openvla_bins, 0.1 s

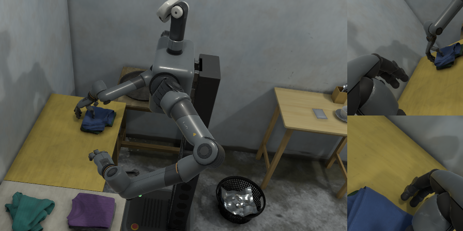R -512 4 1960, 0 76 65, -100 -4 5, 66, tips 17 5 123, 27 87 125, 6 88 125, -16 88 121. L -297 215 1407, -33 43 84, 42 86 -27, 80, tips 17 2 123, 28 -95 125, 6 -95 125, -17 -95 121. Base. Camera 1384, 12 -75 -65

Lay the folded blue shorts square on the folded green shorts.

127 128 128 128 127 129 175 128 128 128 128 128 128 128 128 128 128 128 128 128 128 128 128 128 128 213 128 128 128 128 128 128 128 128 128 128 128 128 128 128 128
